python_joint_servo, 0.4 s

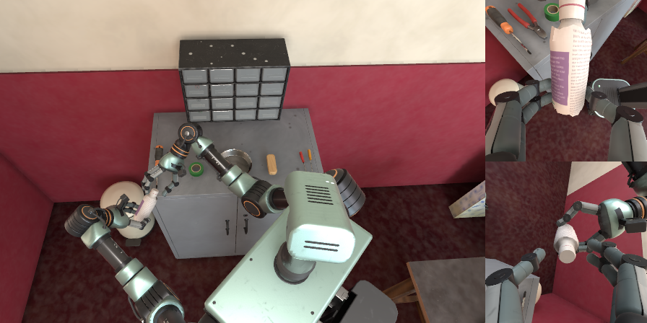R joints 32 -5 80 -129 104 129, 569 -17 184, -1 80 -60, 33 57 75, 61, tips 0 -40 146, 12 39 146, -12 38 146. L joints 33 -4 76 -144 107 -166, 571 67 122, -5 -61 -79, -100 2 5, 41, tips 0 32 145, 12 -25 146, -12 -25 146. Torso joints 835. Camera 35 195 1167, 33 -43 -84, -76 -65 3
right.servo_j([0.566, -0.083, 1.405, -2.253, 1.807, 2.244])
right.gripper.move(0.061)
right.move_thumb(0.000, -0.040, 0.146)
right.move_index(0.012, 0.039, 0.146)
right.move_middle(-0.012, 0.038, 0.146)
left.servo_j([0.580, -0.067, 1.328, -2.512, 1.870, -2.904])
left.gripper.move(0.041)
left.move_thumb(0.000, 0.032, 0.145)
left.move_index(0.012, -0.025, 0.146)
left.move_middle(-0.012, -0.025, 0.146)
torso.move(0.835)

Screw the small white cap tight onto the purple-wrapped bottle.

right.servo_j([0.577, -0.040, 1.431, -2.203, 1.835, 2.271])
right.gripper.move(0.062)
right.move_middle(-0.012, 0.039, 0.146)
left.gripper.move(0.026)
left.move_thumb(0.000, 0.002, 0.135)
left.move_index(0.012, 0.000, 0.136)
left.move_middle(-0.012, 0.000, 0.136)
